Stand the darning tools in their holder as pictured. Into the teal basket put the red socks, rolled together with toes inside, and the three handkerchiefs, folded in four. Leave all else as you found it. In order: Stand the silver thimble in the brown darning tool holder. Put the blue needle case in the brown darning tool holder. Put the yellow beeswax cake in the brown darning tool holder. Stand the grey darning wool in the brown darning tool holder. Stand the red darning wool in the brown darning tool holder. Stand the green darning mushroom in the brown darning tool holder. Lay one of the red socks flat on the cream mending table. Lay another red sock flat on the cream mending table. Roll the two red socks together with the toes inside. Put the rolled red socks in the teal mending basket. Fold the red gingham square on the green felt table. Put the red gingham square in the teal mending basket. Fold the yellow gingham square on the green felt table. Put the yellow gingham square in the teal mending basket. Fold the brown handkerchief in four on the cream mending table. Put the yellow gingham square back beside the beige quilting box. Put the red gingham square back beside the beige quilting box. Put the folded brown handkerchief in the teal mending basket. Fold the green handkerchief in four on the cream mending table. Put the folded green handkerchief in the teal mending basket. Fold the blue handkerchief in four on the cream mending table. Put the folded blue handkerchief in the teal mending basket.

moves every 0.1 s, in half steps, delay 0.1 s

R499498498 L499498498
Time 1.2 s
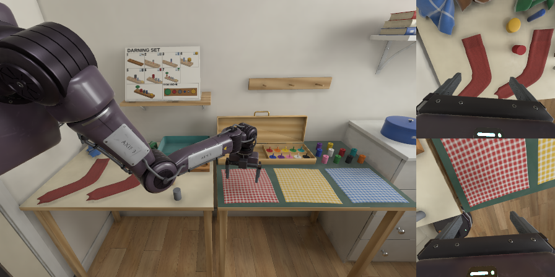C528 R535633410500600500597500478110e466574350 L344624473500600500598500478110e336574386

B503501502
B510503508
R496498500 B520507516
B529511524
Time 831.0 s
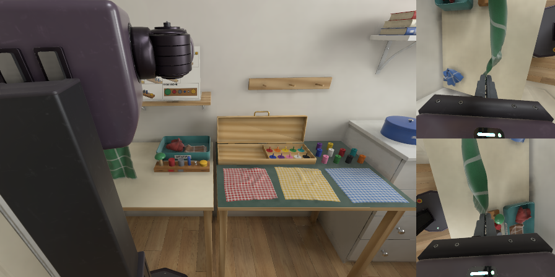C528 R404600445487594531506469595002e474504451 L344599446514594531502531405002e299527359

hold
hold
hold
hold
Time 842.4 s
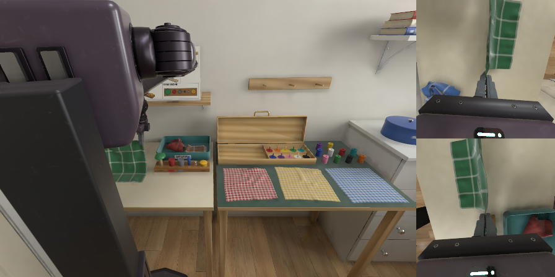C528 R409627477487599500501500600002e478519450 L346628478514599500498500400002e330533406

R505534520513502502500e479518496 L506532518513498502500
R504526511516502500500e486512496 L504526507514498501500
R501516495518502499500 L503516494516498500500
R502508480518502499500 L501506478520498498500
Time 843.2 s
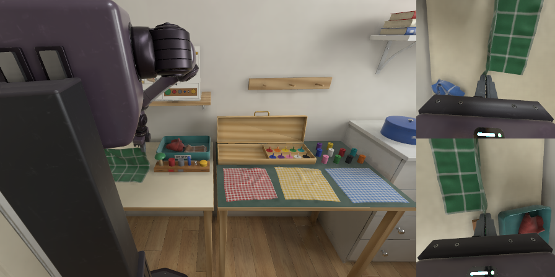C528 R409637474488595527505473596002e478524449 L346637475514595527502527404002e319541392

R502536452532504500500 L501536451532496500500
R500542453532504500500e465544484 L502542452532496500500
R500546456531504501500e457546479 L502546457530496499500
R503550461528504500500 L501548462530496499500
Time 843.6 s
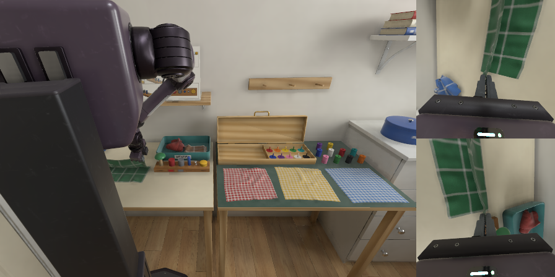C528 R409646464489586549507451587002e474532446 L346646464513586549505548413002e311545373

R504552467528504500500 L501550467530496499500
R503552470526504501500 L501552469528496500500
R501546474522502501500 L502546476522498501500
R501540478516502500500 L502540480517498501500
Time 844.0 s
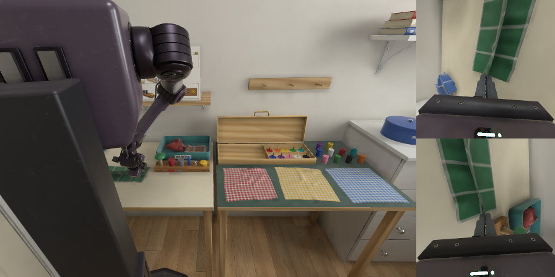C528 R409657457491575566510435575002e466544439 L346657457512575565508565424002e312551364

R504528486510502501500 L502528487512498500500
R504518491505500501500 L501520490507498500500
R501508495
R502502496502500499500
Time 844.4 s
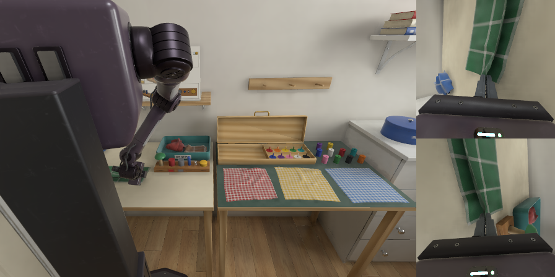C528 R409663454491570571511430571002e461551433 L346663455511570571508570429002e316556362

R502500499 L502498499
hold
hold
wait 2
R502484508496500500500 L503482510496502500500
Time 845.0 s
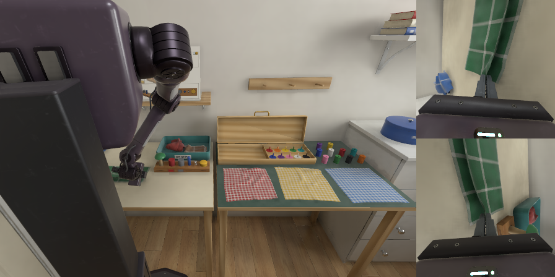C528 R409663454491570571510430570002e461551433 L346663455511570571508570429002e316556362

R503466517491502501500e516470528 L504466523491504501500
R505450527484502500500e528456539 L501450534484504500500
R502442531477500500500e542446543 L503440537477506500500e477458537
R502434538470498501500e548440542 L502434543470508501500
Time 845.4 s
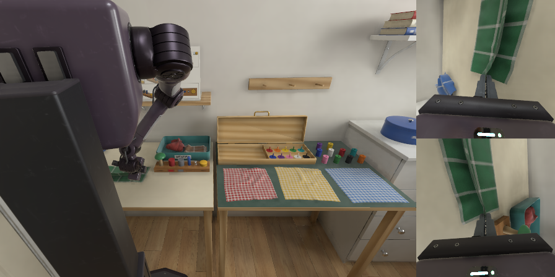C528 R409657457492575566511435575002e464546438 L346657459513574566507565425002e313552364

R503436540470498501500e544442535 L505438544469508502500
R502450536475498501500e533454525 L505448539473506502500
R502468527482498501500 L503466528480504502500
R502494503496500500500 L501494502496500500500
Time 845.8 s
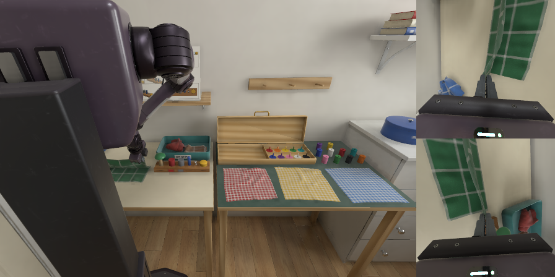C528 R409644466490587549510452587002e474533446 L346644469515586548502549413002e311545375

R501516478512502500500 L501516478511498498500
R501536462521502499500 L500536461521498499500
R500546461523504500500 L502544460525496499500
R503552466525504499500 L500550465525496499500
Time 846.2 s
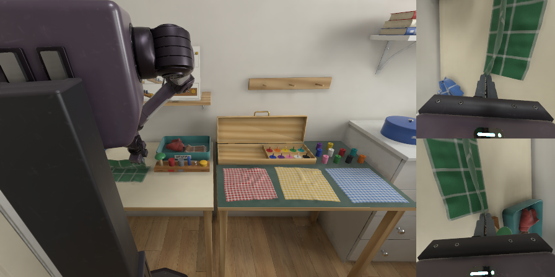C528 R409647464491584553510448585002e473536444 L346647467515584552502552415002e311546372

R503552470525504499500e453550463 L500550472525496499500
R503546477521502499500 L503546477522498498500
R502538480516502500500 L502540480516498500500
R501530483512502500500 L501530483512498500500
